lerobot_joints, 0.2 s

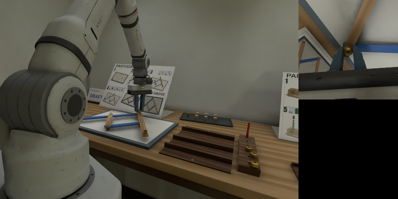R joints -31 32 101 0 47 130, 522 280 833, 0 -1 -100, -99 15 0, 19. Torso joints 394. Camera -25 -360 1038, 68 71 -18, 73 -68 5
{"j1.pos": -31.4, "j2.pos": 32.1, "j3.pos": 101.1, "j4.pos": -0.4, "j5.pos": 46.8, "j6.pos": 130.1, "grip.pos": 17, "t1.pos": 393.7}

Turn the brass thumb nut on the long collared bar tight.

{"j1.pos": -31.4, "j2.pos": 32.1, "j3.pos": 101.1, "j4.pos": -0.4, "j5.pos": 46.9, "j6.pos": 130.1, "grip.pos": 33, "t1.pos": 393.7}
